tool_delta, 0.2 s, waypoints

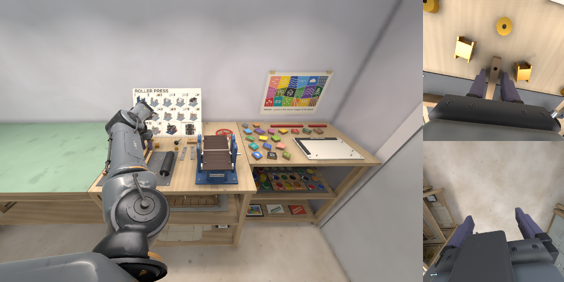R 298 343 -384, 0 100 0, 12 0 -99, 94. L -413 589 728, 0 100 0, 100 0 5, 34. Base. Head 83 36. Camera 603, 0 59 80, 100 0 0

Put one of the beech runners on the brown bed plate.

R500500500 L500499500500500500466 B500500500 E500500
